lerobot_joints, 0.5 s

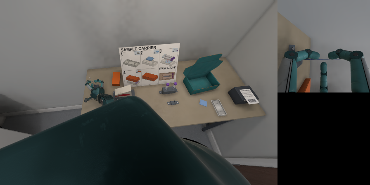R joints -99 22 62 29 -31 -2, -40 639 869, -10 99 3, 47 2 88, 26, tips 0 -21 136, 19 11 136, -18 10 136. Torso joints 660. Base. Head 64 60. Camera 59 60 1538, 22 45 -87, 90 -44 0
{"j1.pos": -98.9, "j2.pos": 21.9, "j3.pos": 61.5, "j4.pos": 29.3, "j5.pos": -31.2, "j6.pos": -1.7, "grip.pos": 18, "thumb_x.pos": 0.0, "thumb_y.pos": -21.3, "thumb_z.pos": 136.4, "index_x.pos": 18.8, "index_y.pos": 10.9, "index_z.pos": 136.3, "middle_x.pos": -18.0, "middle_y.pos": 10.4, "middle_z.pos": 136.3, "t1.pos": 659.7, "forward.pos": 0.0, "left.pos": 0.0, "turn_left.pos": 0.0, "pan.pos": 64.0, "tilt.pos": 60.0}

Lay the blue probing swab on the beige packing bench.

{"j1.pos": -98.9, "j2.pos": 22.1, "j3.pos": 61.2, "j4.pos": 29.4, "j5.pos": -31.2, "j6.pos": -1.8, "grip.pos": 11, "thumb_x.pos": 0.0, "thumb_y.pos": -16.3, "thumb_z.pos": 136.4, "index_x.pos": 14.8, "index_y.pos": 8.9, "index_z.pos": 136.3, "middle_x.pos": -14.0, "middle_y.pos": 8.4, "middle_z.pos": 136.3, "t1.pos": 659.7, "forward.pos": 0.1, "left.pos": 0.0, "turn_left.pos": 0.0, "pan.pos": 64.0, "tilt.pos": 60.0}
